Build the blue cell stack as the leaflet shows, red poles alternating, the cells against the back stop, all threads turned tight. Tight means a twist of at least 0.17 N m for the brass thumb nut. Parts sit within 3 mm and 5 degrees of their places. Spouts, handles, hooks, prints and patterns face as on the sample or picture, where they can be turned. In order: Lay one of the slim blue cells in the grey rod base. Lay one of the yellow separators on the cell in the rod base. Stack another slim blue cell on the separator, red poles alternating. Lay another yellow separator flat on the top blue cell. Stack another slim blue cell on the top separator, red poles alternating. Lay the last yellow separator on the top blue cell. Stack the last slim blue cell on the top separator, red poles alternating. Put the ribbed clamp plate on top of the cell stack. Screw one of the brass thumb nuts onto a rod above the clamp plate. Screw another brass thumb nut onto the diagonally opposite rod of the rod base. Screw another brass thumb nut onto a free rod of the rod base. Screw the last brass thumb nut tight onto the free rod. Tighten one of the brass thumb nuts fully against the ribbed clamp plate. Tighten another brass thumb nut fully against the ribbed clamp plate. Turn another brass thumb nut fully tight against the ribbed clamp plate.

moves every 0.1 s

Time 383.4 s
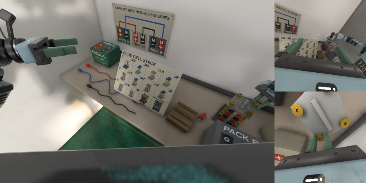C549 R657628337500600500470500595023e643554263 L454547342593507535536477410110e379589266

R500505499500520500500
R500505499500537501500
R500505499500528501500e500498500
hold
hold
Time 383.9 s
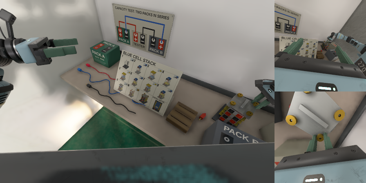C549 R657628337500600500503500600023e643553263 L454547342593507535536477410110e379589266

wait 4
R501502499
R501500499500503500512
hold
hold
hold
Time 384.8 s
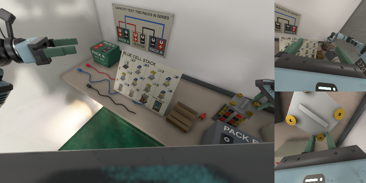C549 R657627337500600500505500600035e643553263 L454547342593507535536477410110e379589266

hold
hold
R498489500
R493480500
R477483502
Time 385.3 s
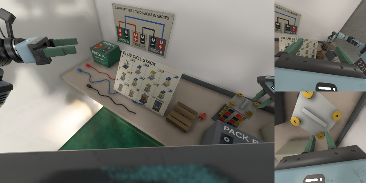C549 R654622337500600500506500600035e644552261 L454547342593507535536477410110e379589266

R460493503
R451497504
R450499504
R456503504
R466508503
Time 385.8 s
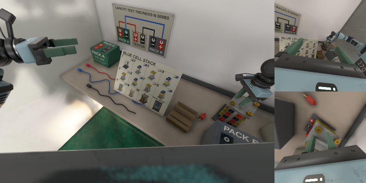C549 R630621339501600500506499600035e643552263 L454547342593507535536477410110e379589266

R481514501
R494517500
R500512500e499499502
hold
hold
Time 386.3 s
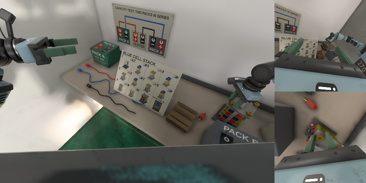C549 R627627339500600500506500600035e642553265 L454547342593507535536477410110e379589266

hold
hold
hold
R500500500500497500500
R500500500500482500500
R500500500500465500500
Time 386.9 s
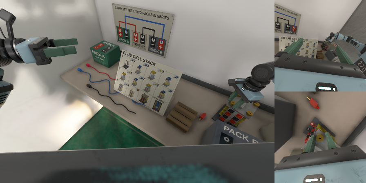C549 R627627339500600500487500599035e642553265 L454547342593507535536477410110e379589266

R500501500500458500500
R500501500500457499500
R500500500500457499500
R500500500500460500500
R500500500500475500500
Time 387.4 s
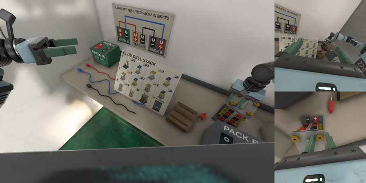C549 R627627339500600500422500563035e642554265 L454547342593507535536477410110e379589266

hold
hold
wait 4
R500500499
R500500498
hold
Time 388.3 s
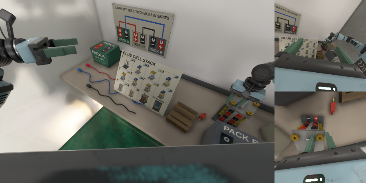C549 R627627339500600500420500561035e642554264 L454547342593507535536477410110e379589266

hold
hold
R500500500500500500481
hold
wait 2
R500502500
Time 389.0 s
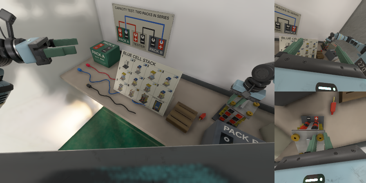C549 R627627338500600500421500561023e642554264 L454547342593508535536477410110e379589266

R500505500
R500506500500502500490
R500507500500505500500
R500507500500509501500
R500506499500510501500
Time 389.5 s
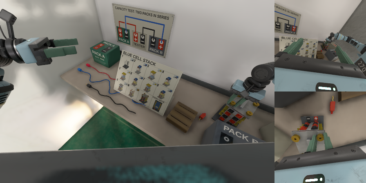C549 R627627339500600501423500564023e643554265 L454548343593507535536477410110e379590266

R501506499500508501500
hold
R501506500499502500500
hold
hold
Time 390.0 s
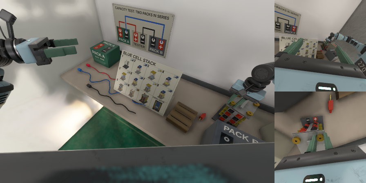C549 R627627339500600500429500571023e643554265 L454548342593507535536477410110e379590266

hold
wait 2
R501506499500520500500e500498501
R501506499500537501500e500498501
R501505499500528501500
hold
